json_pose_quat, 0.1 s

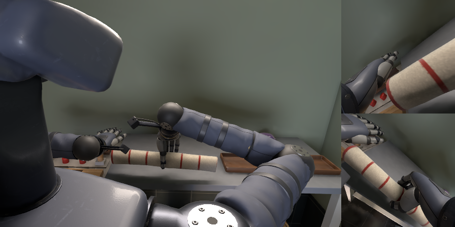R 494 -101 930, 0 0 -100, 98 17 0, 38, tips 17 16 125, 21 70 126, 4 68 126, -12 66 122, -28 64 109. L 558 102 898, 47 4 -88, -88 -7 -47, 29, tips 56 -104 74, 27 -144 97, 4 -153 102, -17 -145 97, -40 -123 85. Base. Camera -140 -194 1320, 94 11 -33, 12 -99 2
{"right": {"position": [0.494, -0.101, 0.930], "rotation": [0.001, -0.643, -0.766, -0.001], "gripper": 0.038, "thumb": [0.017, 0.016, 0.125], "index": [0.021, 0.070, 0.126], "middle": [0.004, 0.068, 0.126], "ring": [-0.012, 0.066, 0.122], "little": [-0.028, 0.064, 0.109]}, "left": {"position": [0.558, 0.102, 0.898], "rotation": [0.179, -0.714, 0.657, -0.163], "gripper": 0.029, "thumb": [0.056, -0.104, 0.074], "index": [0.027, -0.144, 0.097], "middle": [0.004, -0.153, 0.102], "ring": [-0.017, -0.145, 0.097], "little": [-0.040, -0.123, 0.085]}, "base": [0.000, 0.000, 0.000]}

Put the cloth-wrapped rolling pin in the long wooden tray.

{"right": {"position": [0.499, -0.116, 0.949], "rotation": [0.000, -0.643, -0.766, 0.000], "gripper": 0.023, "thumb": [0.017, 0.042, 0.119], "index": [0.020, 0.056, 0.122], "middle": [0.004, 0.061, 0.123], "ring": [-0.012, 0.062, 0.121]}, "left": {"position": [0.558, 0.101, 0.898], "little": [-0.040, -0.122, 0.085]}}
